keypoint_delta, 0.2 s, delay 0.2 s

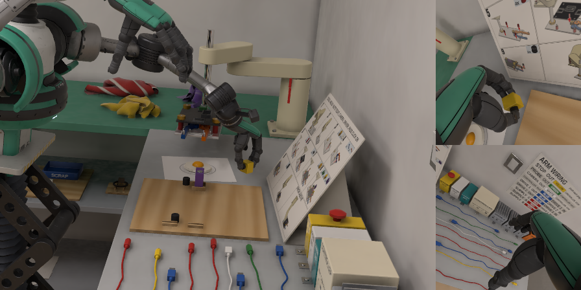R -94 257 1174, 0 100 0, 100 0 -7, 96, tips 15 -12 123, 21 106 124, 4 106 125, -13 107 122, -28 104 102. L 127 640 1847, 1 100 1, -70 1 -71, 26, tips 15 -25 124, 23 -65 126, 6 -66 125, -9 -40 59, -21 -40 54. Base. Camera 713, 2 31 95, 100 -8 0

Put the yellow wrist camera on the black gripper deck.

R500500501499499500499499500t500500500i500500500m500500500r500500500l500500500 L457454574513499507479499495t502478494i498513496m500510496r499499498l500498497 B500500500
